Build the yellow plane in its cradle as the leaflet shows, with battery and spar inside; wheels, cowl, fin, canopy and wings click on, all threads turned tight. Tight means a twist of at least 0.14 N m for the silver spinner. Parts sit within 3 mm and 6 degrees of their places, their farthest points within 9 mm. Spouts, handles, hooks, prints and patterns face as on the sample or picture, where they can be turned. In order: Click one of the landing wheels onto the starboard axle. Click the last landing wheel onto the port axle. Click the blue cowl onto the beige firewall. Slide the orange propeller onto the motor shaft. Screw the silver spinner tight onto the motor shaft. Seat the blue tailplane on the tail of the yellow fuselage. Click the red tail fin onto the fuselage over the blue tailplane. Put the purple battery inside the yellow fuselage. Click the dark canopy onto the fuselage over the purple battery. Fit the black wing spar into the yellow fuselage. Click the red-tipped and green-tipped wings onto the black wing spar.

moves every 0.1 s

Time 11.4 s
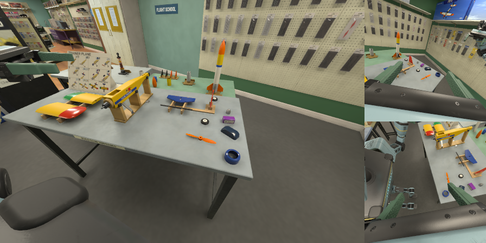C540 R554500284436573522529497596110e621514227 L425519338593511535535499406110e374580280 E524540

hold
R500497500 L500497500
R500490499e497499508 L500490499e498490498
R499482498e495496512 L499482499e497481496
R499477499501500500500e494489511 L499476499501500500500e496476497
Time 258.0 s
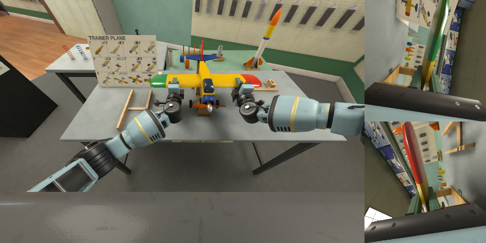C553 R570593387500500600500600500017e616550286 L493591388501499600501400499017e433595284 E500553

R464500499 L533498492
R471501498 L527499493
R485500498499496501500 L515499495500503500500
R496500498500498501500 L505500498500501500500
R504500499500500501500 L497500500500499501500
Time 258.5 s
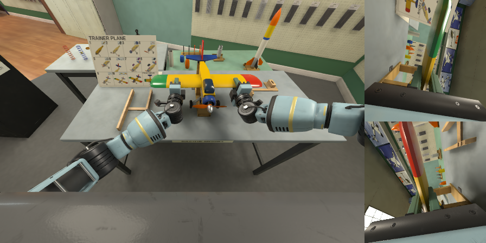C553 R568593387499500600500600500017e615551286 L494591388502499600501400499017e433594284 E500553

R510500499500501500500 L490501501500498501500
R512500499 L489501502
L489501502
hold
hold
hold
R509500500 L490501502
R507500500 L492501502
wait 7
R506500500
R505500500 L494501502
R496500499500499501500e498498502 L501500499500499500500e500498502
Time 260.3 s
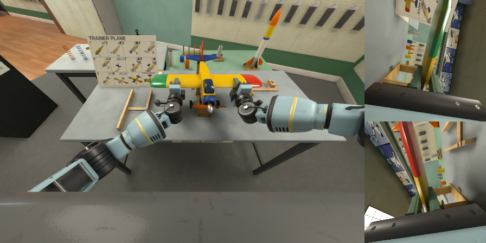C553 R568593387499500600500600500017e615551286 L494591388503499600501400499017e433595284 E500553

R485500498500496501500e496497504 L510499496500502499500
R474500497500494501500 L519497494500504499500
R465500496499492501500 L527496492500506498500
R464499496499491501500 L529496491501507498500
R470499496 L527497492
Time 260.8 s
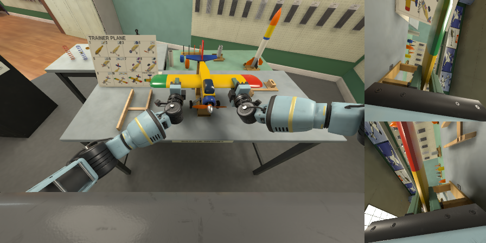C553 R566592386496501600500600499017e615550286 L495591387503499600501400499017e433594284 E500553

R487500499500497501500 L514498496500503499500
R500500500500500501500 L503499500500500500500
R510500501500502501500e502499499 L494501503500498500500
R517500502501504500500e503497498 L487502505499496500500
R519500502 L485502505
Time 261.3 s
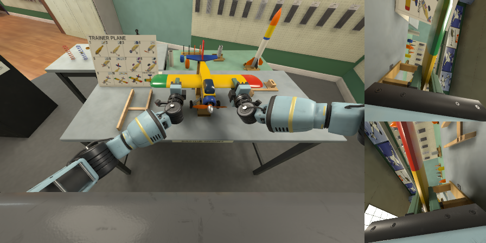C553 R566592386496500600499600500017e615550286 L496591387504499600501400499017e433594284 E500553

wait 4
R513500503 L486502504
R508500503 L487502504
R508500502 L488502504
hold
R509500501
hold
hold
hold
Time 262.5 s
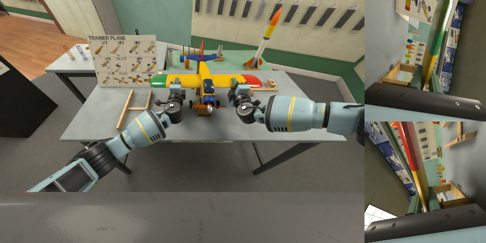C553 R565592387497500600500600500017e614550287 L495591387504499600501400499017e433594284 E500553

hold
R514500501
R519500501
R525500501
R527500500 L489501502500497500500
R513500499500500501500 L500500499500500500500
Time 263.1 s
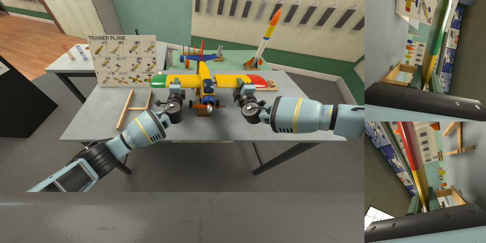C553 R572592386499500600499600500017e617550284 L494591387503499600501400499017e433594284 E500553

R481499497499495501500e496498504 L512498495500503500500
R470499497499493500500e493497506 L522497492500505498500
R472499496500492501500e495499504 L529496491501507498500
R480499496500493501500 L530495490501508498500
R482499497500494501500 L528496491
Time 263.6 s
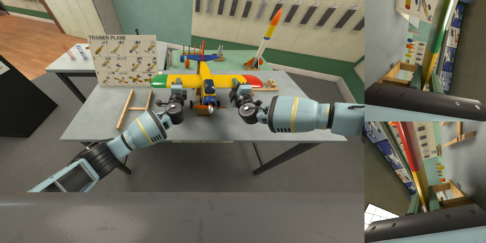C553 R566592385494501600499600499017e616550285 L497591386504499600501400499017e434594284 E500553

R496499499500498501500 L513497496500503499500
R512499501501502500500 L500500501500499500500
R523499503501504500500e505499496 L490502504500497500500e497497501
R531499503501506500500e506497495 L483503506499495500500
R533500504 L481503507499494501500
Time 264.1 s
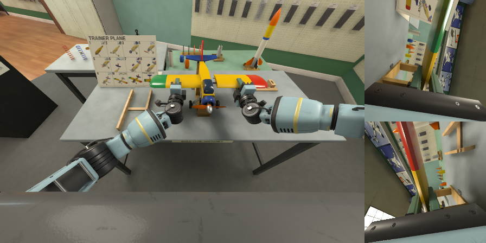C553 R573593386499500600499600500017e617550284 L495591387503499600501400499017e432594284 E500553

R508500501
hold
L487501504
hold
hold
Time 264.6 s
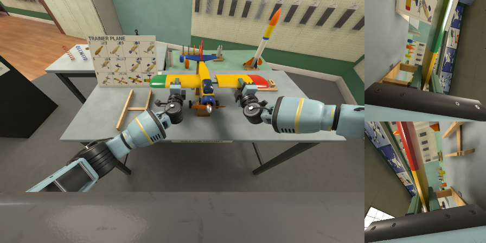C553 R574593387499500600499600500017e617550284 L495591387503499600501400499017e433594284 E500553

R509500501 L486501503
R517500500 L487501503500497501500
R513500500
hold
hold
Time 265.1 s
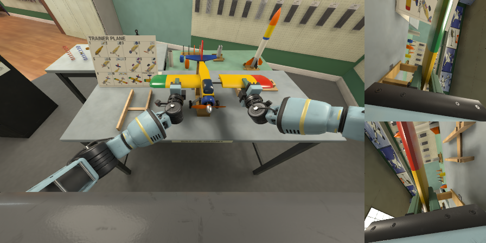C553 R579593386499500600499600500017e620550281 L495591387503499600501400499017e433594284 E500553

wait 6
R497499501
hold
hold
hold
R494498501500501499500
R488497501500501498500
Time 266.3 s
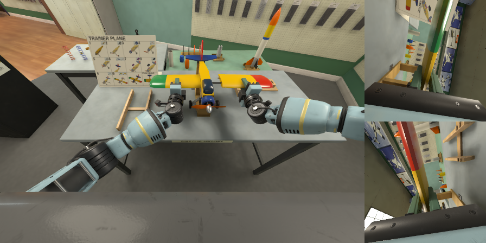C553 R578593387499500600499600500017e619550282 L495591387503499600501400499017e433594284 E500553

R483498501
R481499501
R481499501e490499509
R482500501500500500500e490499509 L489500503
R477500500500497500500e491500507 L498499500500500500500
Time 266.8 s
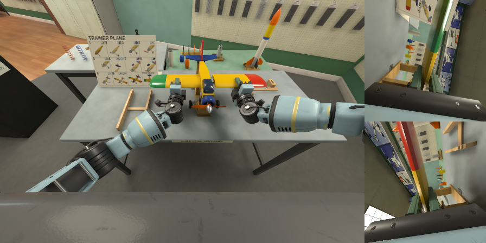C553 R569592386499500600500600500017e615550286 L495591387503499600501400499017e433594284 E500553

R470500499500494500500e490500507 L510497496500503499500
R467500498499492501500 L521495492500506499500
R458500496499490501500 L530493489501508498500
R457499497499490500500 L532494489
R468499498 L527495491
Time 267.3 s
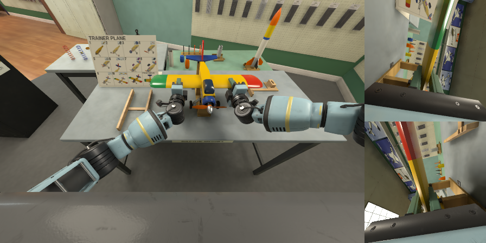C553 R562592386493500600500600500018e613551287 L497591386505499600501400499018e434594284 E500553

R495499500499499500500 L509497497500503498500
R512499500500503500500e503498498 L495499502500499500500
R524499501501506499500e506498496 L485501506500496500500
R533499503501507499500e509498494 L477503508500494501500
R535499503501508500500 L475502508500493501500
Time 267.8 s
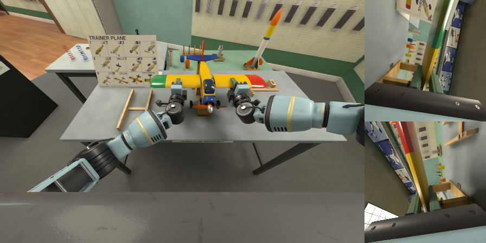C553 R567592387497500600501600500017e615550286 L494591388502499600501400499017e433594284 E500553

R507499500
L496501501
hold
hold
R502500502500499500500
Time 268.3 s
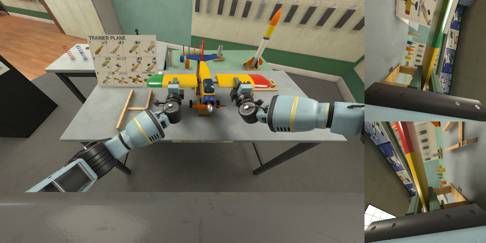C553 R568592387498500600501600500017e615550286 L493591388502499600501400499017e432594284 E500553

R502501504499497500500
R505501503
R510501501500499500500
R515501500
R519500500
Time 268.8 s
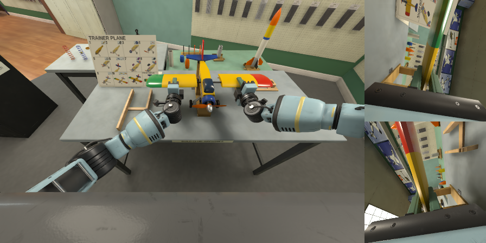C553 R574592388495500600501600500017e618550284 L492591388501499600501400499017e432594284 E500553

R519500500
R516500500
R512500500e505496495
R507500500
R504499500
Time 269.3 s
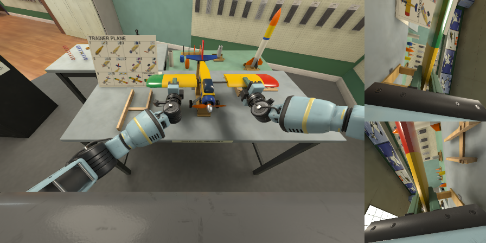C553 R580592388495500600501600500017e621549281 L492592388501499600501400499017e432594284 E500553

hold
R500500500
hold
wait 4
R501501500
R502501500
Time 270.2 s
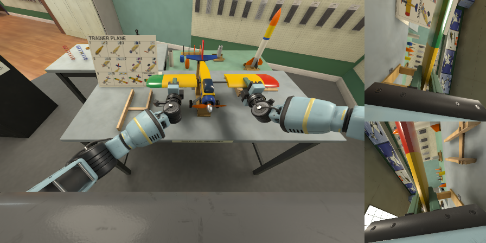C553 R581592388495500600501600500017e621549281 L492592388501499600501400499017e432594284 E500553

hold
hold
hold
R500500497 L500499501500501501500
R500501494 L501499501500502501500
R498501495
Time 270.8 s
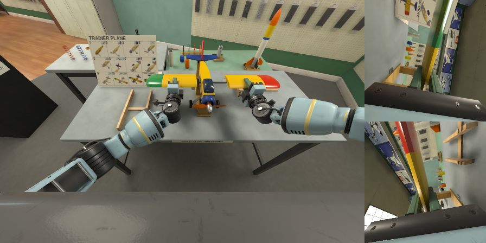C553 R581593386495500600501600500017e622549280 L492591388502499600502400499017e432594284 E500553

R495500498
R494500499
R495500500
hold
hold
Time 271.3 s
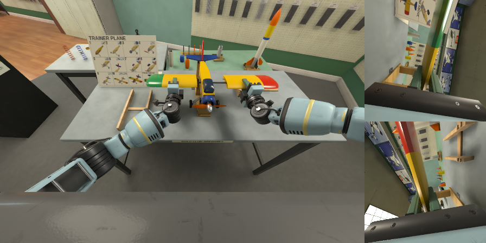C553 R579593386495500600501600500017e622550280 L492591388502499600502400499017e432594284 E500553

R503500500
R505500501
R505500504
R502500507
R500500505
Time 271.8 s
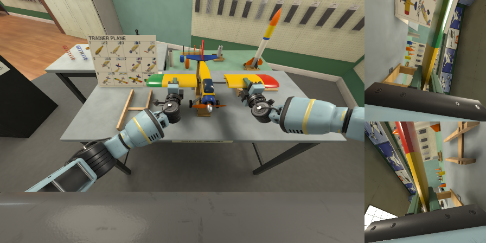C553 R581593388495500600501600500017e622550280 L492591388502499600502400499017e432594284 E500553

hold
hold
hold
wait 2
R495499500500499501500 L501499500501500499500
R489499500 L502499500
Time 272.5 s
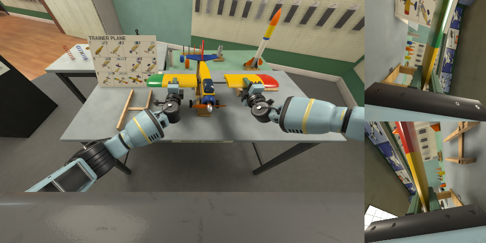C553 R580593388494500600500600500017e621550281 L493591388502498600501400498017e432594284 E500553

R485500500e493498507 L503500500
R483500500 L504500500
R482499501 L504500500
R482500500 L505500500
R483500500 L506500500
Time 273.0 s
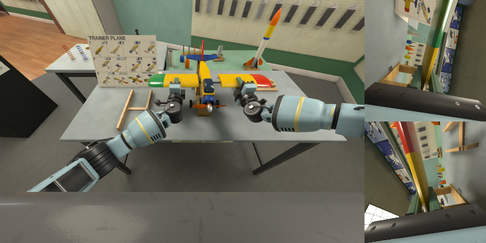C553 R572592388494500600500600500017e617550284 L494591388502498600501400498017e434594284 E500553

R483500500 L506500500
R482500500 L505500500
R482500500e490499508 L504500500
R485500500e491498507 L503500500
R487500500 L503500499500501500500
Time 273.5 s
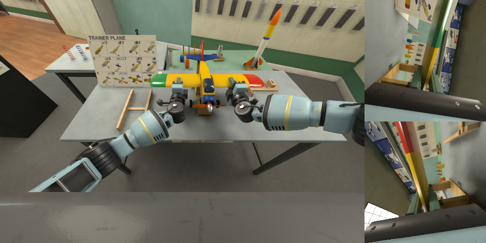C553 R562592388494500600500600500017e612550288 L497591388502498600501400498017e436594284 E500553

R485499500500498501500 L507499498500502500500
R485500499500496501500 L513498496501503500500
R480500498500495501500 L520497494501505499500
R474500498499494501500 L525497493500507499500
R473499498 L526497493
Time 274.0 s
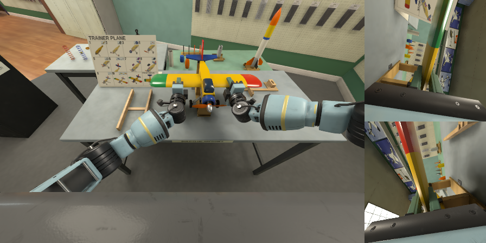C553 R560592388494500600499600500017e611551289 L497591388502498600501400498017e436594284 E500553

R475500497 L524497493
R482500498500496501500 L517498495501505499500e503497502
R490500498500498500500 L510499498500503499500
R497500499500499500500 L503500499500501500500
R502500499e501498500 L498500500500500500500
